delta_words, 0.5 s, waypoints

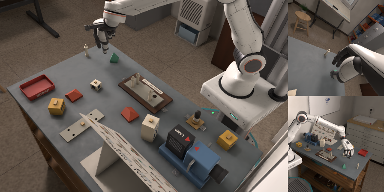R -160 724 985, 0 100 2, -43 -2 90, 25, tips 21 43 177, 34 90 178, 8 89 177, -14 58 93, -30 55 84. Camera 849, 4 73 68, 100 -6 0

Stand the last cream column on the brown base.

R left 102 down 15 away 79 tipnear 1 cw 3 close 1t500500500i500501500r500500500l500500500
